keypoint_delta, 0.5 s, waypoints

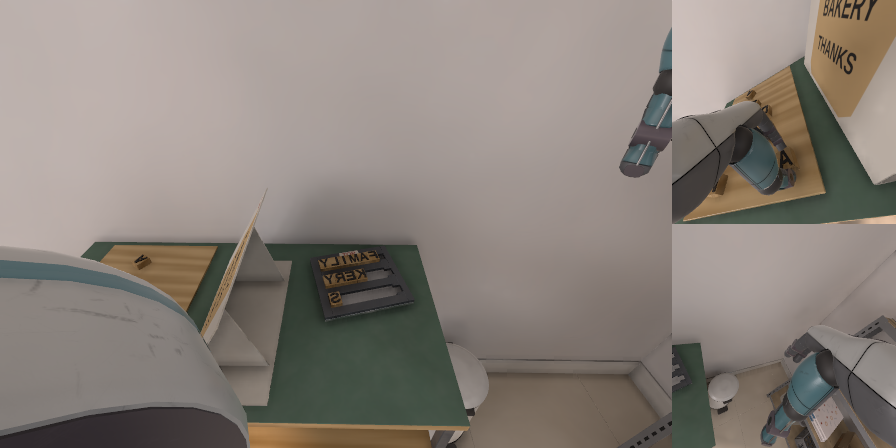R 324 119 302, 0 100 0, 75 0 66, 119, tips 21 -14 152, 30 130 154, 6 130 155. L -444 639 337, -1 100 2, 20 2 -98, 19, tips 22 -30 153, 23 -84 154, 9 -54 90. Base. Camera 1492, 0 60 80, 100 0 0

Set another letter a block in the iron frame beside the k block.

R500500500t500500500m500500500 L515422536504499518510500488t502485497i502516496m500500492 B500500500
